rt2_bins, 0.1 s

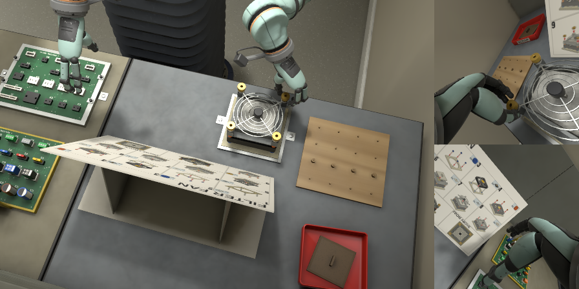R 463 16 244, 0 0 -100, 100 0 0, 81, tips 13 -10 103, 18 89 104, 3 90 105. L 337 418 97, 1 -1 -100, -42 -91 1, 22, tips 13 -22 105, 20 -56 105, 6 -56 105. Base. Camera 841 386 933, -38 -10 -92, -25 97 0

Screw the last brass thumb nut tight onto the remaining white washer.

0 128 128 128 128 128 128 0 128 128 128 128 128 128 128 128 128 128 128 128 128 128 171 214 128 128 128 128 129 128 128 129 128 128 128 128
